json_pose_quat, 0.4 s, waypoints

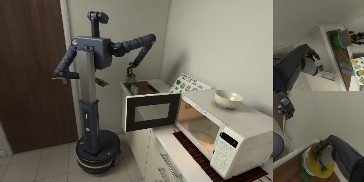R 410 -196 155, 0 0 -100, 36 93 0, 7, tips 15 35 124, 24 56 125, 6 57 124, -10 41 61, -21 40 55. L 239 9 61, -1 -98 -18, -84 -9 53, 10, tips 15 -30 124, 15 -64 125, 6 -44 74, -10 -40 66, -22 -39 59. Base. Camera -1109 -837 701, 86 30 -41, 36 -93 6
{"right": {"position": [0.410, -0.196, 0.155], "rotation": [0.001, -0.183, -0.983, 0.001], "gripper": 0.007, "thumb": [0.015, 0.035, 0.124], "index": [0.024, 0.056, 0.125], "middle": [0.006, 0.057, 0.124], "ring": [-0.010, 0.041, 0.061], "little": [-0.021, 0.040, 0.055]}, "left": {"position": [0.239, 0.009, 0.061], "rotation": [0.563, 0.672, -0.374, 0.303], "gripper": 0.010, "thumb": [0.015, -0.030, 0.124], "index": [0.015, -0.064, 0.125], "middle": [0.006, -0.044, 0.074], "ring": [-0.010, -0.040, 0.066], "little": [-0.022, -0.039, 0.059]}, "base": [0.000, 0.000, 0.000]}

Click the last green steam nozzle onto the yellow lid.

{"right": {"position": [0.410, -0.197, 0.155], "rotation": [0.002, -0.183, -0.983, 0.002], "gripper": 0.000, "thumb": [0.016, 0.042, 0.122], "index": [0.023, 0.053, 0.124], "middle": [0.006, 0.054, 0.123]}, "left": {"position": [0.240, 0.008, 0.061], "rotation": [0.563, 0.673, -0.373, 0.302], "thumb": [0.015, -0.029, 0.125], "ring": [-0.010, -0.040, 0.065], "little": [-0.021, -0.038, 0.059]}}
